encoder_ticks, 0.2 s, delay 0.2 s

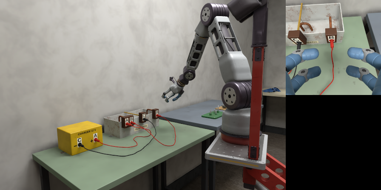R joints 40 22 125 -64 -17 135, 734 -331 223, 65 -20 -74, -30 -96 0, 46, tips 18 -31 130, 18 31 131, -18 31 131, -18 -31 131. Torso joints 485. Base. Camera 127 1049 481, 50 -85 -15, -86 -50 -3
2507,2300,3474,1321,1854,3587,46,18,-31,130,18,31,131,-18,31,131,-18,-31,131,485,0,0,2048

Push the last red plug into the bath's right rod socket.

done
